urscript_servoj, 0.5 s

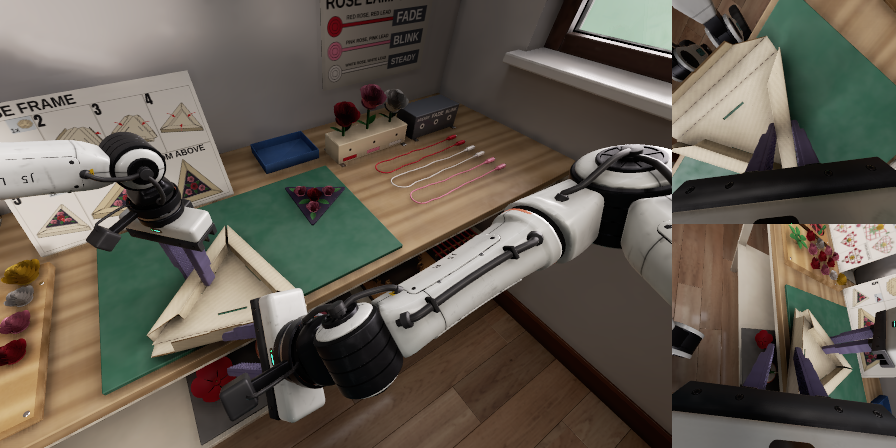R joints 82 17 -108 127 30 -55 21, 335 121 827, 33 61 -72, 85 15 51, 37. L joints 99 38 -117 90 -82 69 -152, 503 220 794, 0 0 -100, 35 94 0, 28. Torso joints 303. Base. Head -6 46. Camera 150 -8 1273, 69 -7 -72, -10 -99 0
servoj([1.4305, 0.3000, -1.8887, 2.2157, 0.5238, -0.9604, 0.3638]) # right
rq_move(182) # right
servoj([1.7248, 0.6666, -2.0365, 1.5690, -1.4378, 1.2002, -2.6489]) # left
rq_move(200) # left
set_torso([0.303])
set_base([0.000, 0.000, 0.0000])
set_head([-0.1011, 0.7999])

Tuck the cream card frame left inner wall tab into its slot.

servoj([1.4814, 0.2951, -1.9008, 2.1169, 0.6161, -0.8544, 0.3121]) # right
servoj([1.7218, 0.6659, -2.0374, 1.5662, -1.4373, 1.1985, -2.6500]) # left
rq_move(206) # left
set_base([0.000, 0.000, 0.0002])
